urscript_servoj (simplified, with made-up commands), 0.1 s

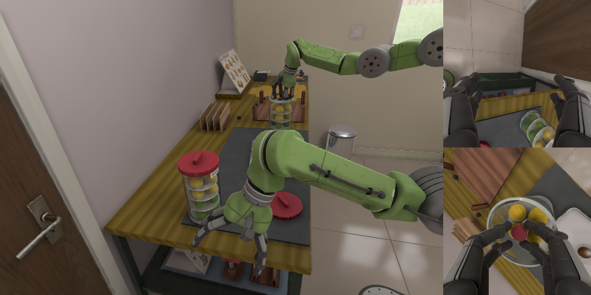R joints 11 56 3 41 145 94 -13, 767 -358 216, 34 -18 -92, -83 40 -39, 19, tips 18 -15 147, 18 20 149, -18 11 146, -18 -16 144. L joints 30 -7 43 80 137 112 -44, 502 471 174, 30 30 -91, 85 35 39, 125, tips 19 71 147, 18 -71 147, -18 -70 147, -18 70 147. Torso joints 835. Base. Camera 273 744 632, 55 -67 -50, -80 -59 -8
right: servoj([0.1900, 0.9743, 0.0580, 0.7175, 2.5341, 1.6357, -0.2283])
right: rq_move(217)
right: set_thumb([0.018, -0.015, 0.147])
right: set_index([0.018, 0.020, 0.149])
right: set_middle([-0.018, 0.011, 0.146])
right: set_ring([-0.018, -0.016, 0.144])
left: servoj([0.5243, -0.1230, 0.7533, 1.4021, 2.3904, 1.9617, -0.7718])
left: rq_move(2)
left: set_thumb([0.019, 0.071, 0.147])
left: set_index([0.018, -0.071, 0.147])
left: set_middle([-0.018, -0.070, 0.147])
left: set_ring([-0.018, 0.070, 0.147])
set_torso([0.835])
set_base([0.000, 0.000, 0.0000])

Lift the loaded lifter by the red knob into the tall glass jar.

right: servoj([0.1918, 0.9885, 0.0452, 0.6979, 2.5441, 1.6262, -0.2148])
right: rq_move(214)
right: set_index([0.018, 0.021, 0.149])
right: set_middle([-0.018, 0.012, 0.146])
left: set_thumb([0.019, 0.070, 0.147])
left: set_ring([-0.018, 0.071, 0.147])
set_base([0.000, 0.000, 0.0002])
